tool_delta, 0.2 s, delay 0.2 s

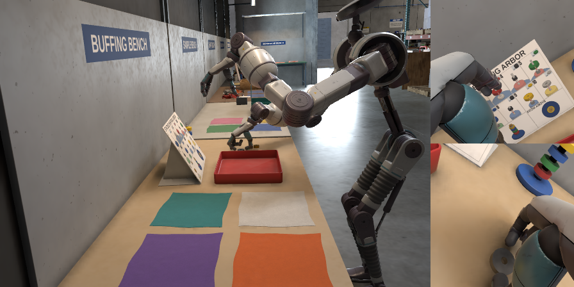R 116 582 2139, 0 100 0, -100 0 9, 29, tips 24 24 133, 25 92 135, 9 54 93. L 11 210 1861, 0 100 0, 100 0 -9, 119, tips 22 14 152, 30 -130 154, 6 -130 154. Base. Camera 586, -1 24 97, 100 5 0

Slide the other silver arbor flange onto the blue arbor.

R500500505t500500500i500500500m500500500 L500500500 B500500500
